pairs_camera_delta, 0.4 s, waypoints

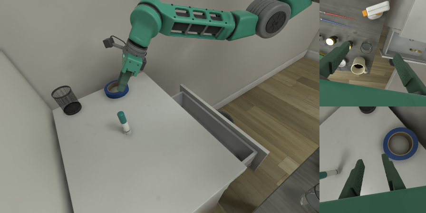R -140 -73 578, -45 69 57, -15 -69 71, 40. L 314 99 210, 1 68 73, -52 -62 59, 104. Camera 747, -10 -69 -71

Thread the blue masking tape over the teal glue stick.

R: position x=-22 y=-4 z=+42 rotation rx=+1.7 ry=+6.4 rz=+2.2 | L: position x=+0 y=+0 z=+0 rotation rx=+0.0 ry=+0.0 rz=-0.1
